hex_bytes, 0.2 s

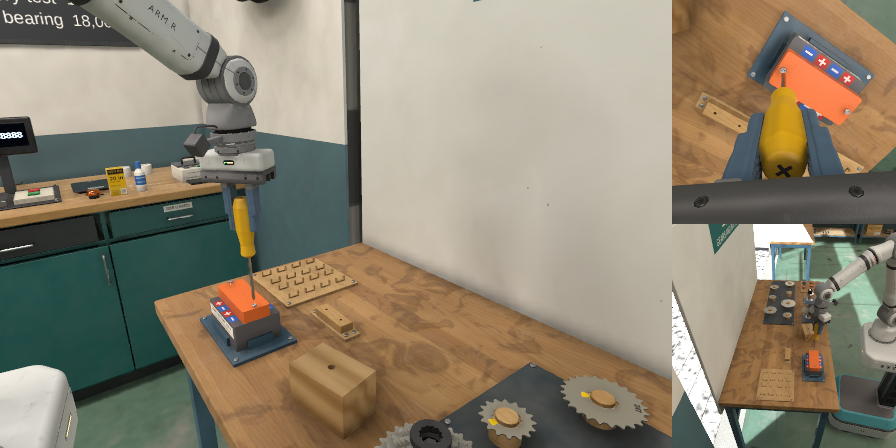R -159 208 661, 1 100 3, -95 0 31, 27. Camera 446, -1 31 95, 100 3 0

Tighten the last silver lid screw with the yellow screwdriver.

7D083879F8008104DCFF9
